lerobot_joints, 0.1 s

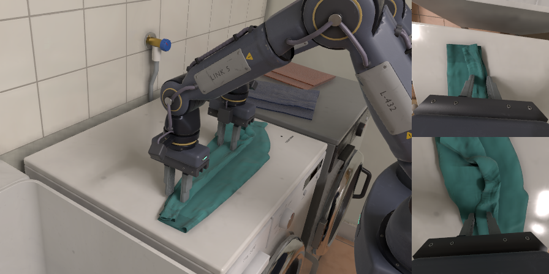R joints -41 63 -33 73 12 57 -75, 543 -1 21, 0 0 -100, -100 0 0, 28. L joints -6 41 -16 88 -13 51 92, 525 259 23, 0 0 -100, 100 -1 0, 28. Torso joints 499. Base. Camera 174 824 525, 41 -78 -48, -86 -51 10
{"right_j1.pos": -41.0, "right_j2.pos": 62.6, "right_j3.pos": -32.8, "right_j4.pos": 73.2, "right_j5.pos": 12.2, "right_j6.pos": 57.1, "right_j7.pos": -74.9, "right_grip.pos": 25, "left_j1.pos": -5.9, "left_j2.pos": 41.3, "left_j3.pos": -15.6, "left_j4.pos": 87.8, "left_j5.pos": -12.6, "left_j6.pos": 50.6, "left_j7.pos": 91.7, "left_grip.pos": 25, "t1.pos": 499.3, "forward.pos": 0.0, "left.pos": 0.0, "turn_left.pos": 0.0}

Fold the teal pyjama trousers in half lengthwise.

{"right_j1.pos": -41.5, "right_j2.pos": 62.1, "right_j3.pos": -32.7, "right_j4.pos": 74.6, "right_j5.pos": 12.1, "right_j6.pos": 56.4, "right_j7.pos": -74.7, "right_grip.pos": 18, "left_j1.pos": -5.9, "left_j2.pos": 40.8, "left_j3.pos": -15.8, "left_j4.pos": 89.1, "left_j5.pos": -12.7, "left_j6.pos": 49.9, "left_j7.pos": 91.8, "left_grip.pos": 18, "t1.pos": 499.2, "forward.pos": -0.1, "left.pos": 0.0, "turn_left.pos": 0.0}
